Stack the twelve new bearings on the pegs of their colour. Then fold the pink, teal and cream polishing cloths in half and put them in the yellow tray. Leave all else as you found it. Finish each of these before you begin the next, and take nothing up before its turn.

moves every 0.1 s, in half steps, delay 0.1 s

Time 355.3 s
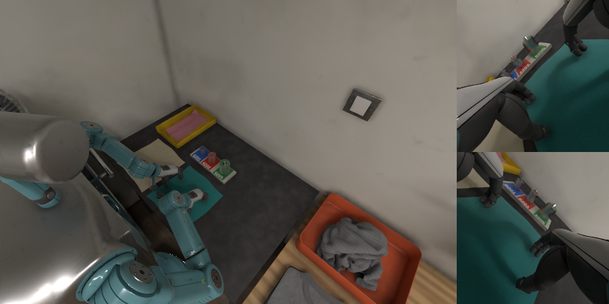C550 R463722358500600500567500575060t515509625i521584626m504584625e481692277 L433722388500600500426500433060t515490625i521416625m504415625e352661408

hold
R501502498 L500502500
R501504498 L499504502
R500506500 L500508500
R500508500 L500508500
R500508500 L500508500
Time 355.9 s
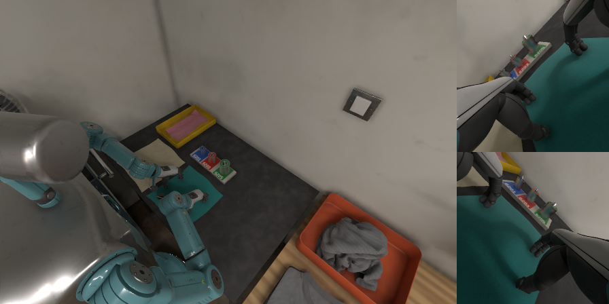C550 R463723358500600500567500575060t515509625i521584626m504584625e481692276 L433723388500600500426500433060t515490625i521416625m504416625e352662408

R498508499 L498508499
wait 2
R500508500
hold
Rm500501501 Li500499500
hold
Rt500501499 Lm500500501
Ri500500499
Lt500501499
R498506499t500503500i500499500m500499500 Lt500499500i500501500m500501500
Rt500507500i500496500m500497500 Lt500494500i500504500m500502500
Rt501511500i500493500m500495500 Lt501490500i500507500m500504500
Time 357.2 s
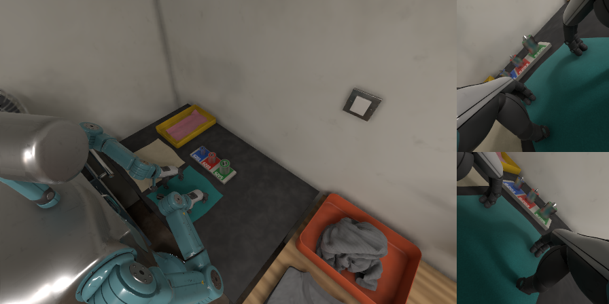C550 R463723358500600501567499575058t515510624i521583625m504584625e481692276 L433723388500600501426501433060t515491624i521416625m504416625e352662408

R500506500t501512500i500493500 Lt501488500i500508500
Rt501511500i500495500m500494500 L499506502t501489499m500505499
R500508500t500510499i500496500m500493499 Lt501490499i500507500m500505500
Rt500510499i500496500m500493500 L499506502499500502500t501491499i500507499m500505500
R501506498m500494500 Lt500493499i500508499m500505500
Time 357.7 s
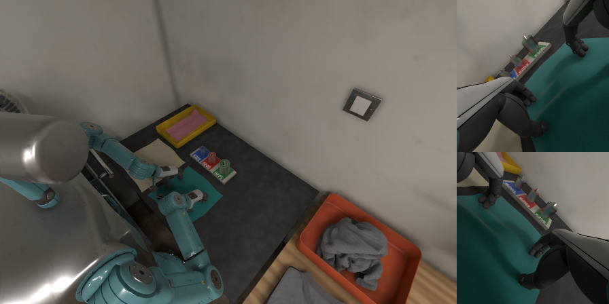C550 R463723358500600500566500575046t515517624i521575625m504581625e481692276 L433723388500600500426500433046t516481624i521421626m504420625e352662408

Rt501509499i500495500m500495500 L498508499t500494499i500509499m500505500
Rm500495500 Lt500497500m500505500
Rt500501500 Lt500500501i500505500
R498508499m500497500 Lt499502501
Rt500498501i500498500 L494508498
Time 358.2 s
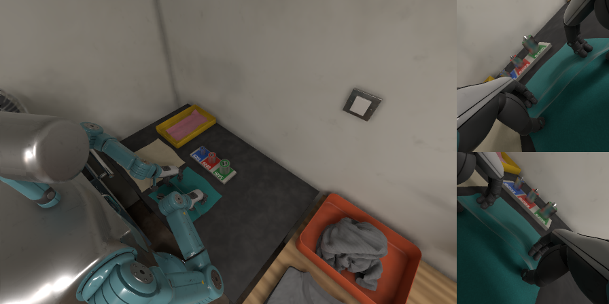C550 R463723358500600501567499575031t516527623i521573625m504573625e481692276 L434723388501600500426501433033t516474623i521427625m504424625e352662408

Rt500496501i500499500m501500500 Lt499504500i500501500
Rt500495501m500500501 Lt500504500
Ri499500500 Lt500504500
Rt499496501i500498500m500499500 L497510497t500501500i500501500m500499500
Lt500496500i500504500m500501500
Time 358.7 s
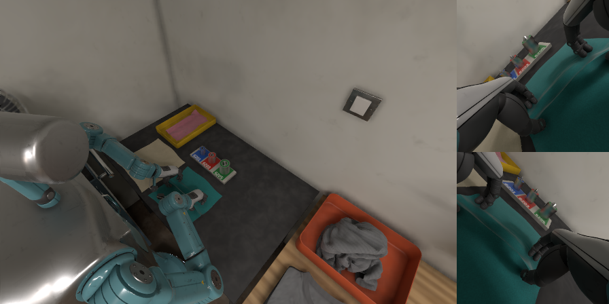C550 R464723358500600501567499575032t515525624i521573625m504572625e481692276 L434723388501600500426501433036t515477624i521426625m504426625e352662408

R498506496t500496501m500498500 L497508497t501492499i500506499m500502500
Rt499495501i500497500 Lt501490499i500507499m500503500
R498508496t500499500i500499500m500499500 Li500508499
Rt500504499i500496499 Lt500495499m500503499
Rt500508498i499494498m500498499 Lt500496499i500508499m500504499
Rt500509498i499492498m500497499
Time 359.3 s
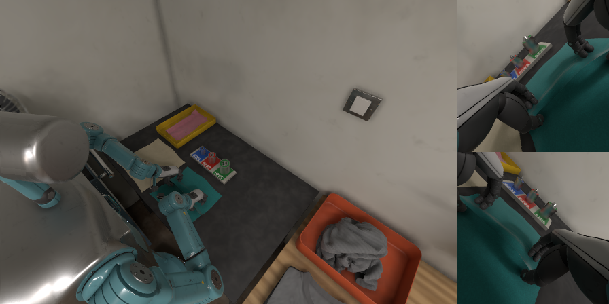C550 R464723358500600501567499575031t516526624i521573625m504571625e481692276 L434723389501600500426501433025t516468623i521428625m504428625e352662408

Ri500495499 Lm500502500
Lt500501500
Rm500496500 Lt499502501i500506499
Rt500499501i500500501 Lt499504502i500505500m500500501
Rt500498501i500501501 Lt499504502i500504500m500499501
Rt500497501m500497500 Lt500503501
Rt500497501i500501500 Lm500501500
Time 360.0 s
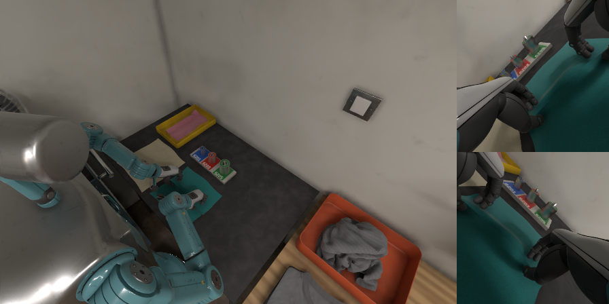C550 R463723358500600501566499575020t516533623i521566625m504571625e481692276 L434723388501600500426501433025t515470624i521428626m504431625e352662408

Rt500497501i500502500
hold
Rt500501500i500498500m500495500 L494508495499500502500t500496499i500507499m500501500
R497504497500500500500t500505498i500495499m500494499 L492506493t501492498i500510498m500503499
R497504495501500498500t500505499 L492504493500500500500
R497504495 L493504496t500495498i500509498
R497502497501500498500t500502500 L494504498503500500500t500497499m500501500
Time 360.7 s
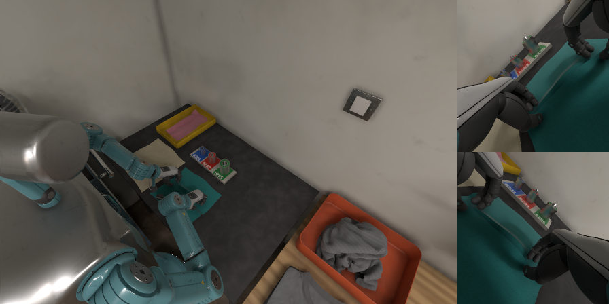C550 R463723358501600502566498575015t516535622i521563624m504568624e481693276 L433723388501600501426502433015t516464623i521434625m504435624e351662407

R497502497t500502500i500499500m500497500 L495502496m500501500
R498502499501500498500i500498500 L497504495
R498504499t500502500m500498500 Lt500499500i499503499m500501500
R498504499i500498500m500498500 L497502497
Rt500502500i500498500m500497500 L495504496t500499500i500504500m500501500
